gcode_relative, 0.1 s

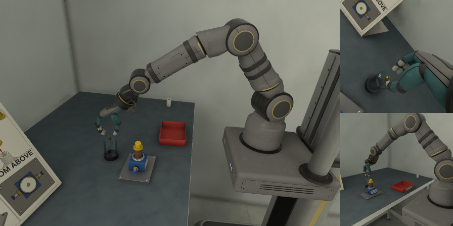R 599 77 956, 0 0 -100, 100 0 0, 29, tips 13 21 104, 17 61 105, 3 63 105. Base. Camera 362 699 1371, 5 -89 -46, -100 -8 5

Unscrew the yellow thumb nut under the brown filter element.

G91 G1 X-5.4 Y2.5 Z10.1 A0.0 B0.1 C-7.6 S26.5
